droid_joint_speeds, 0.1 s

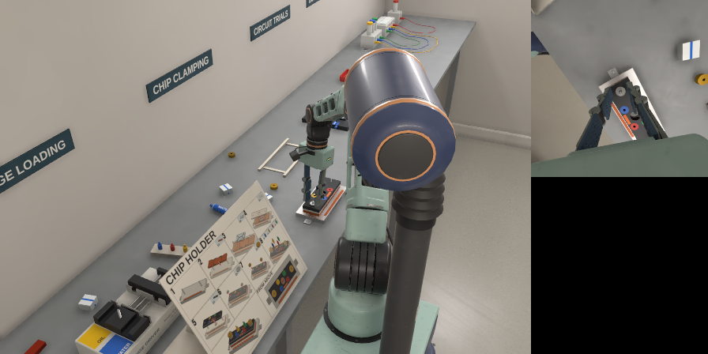R joints 73 48 24 80 -16 60 -123, 346 -467 75, 2 11 -99, 97 -25 -1, 32. Torso joints 389. Base. Camera -181 737 1011, 42 -73 -55, -88 -48 -4

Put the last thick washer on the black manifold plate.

[-0.04, -0.40, 0.07, 0.08, 0.17, 0.31, 0.22, 0.72, 0.000, 0.000, 0.000, 0.00]
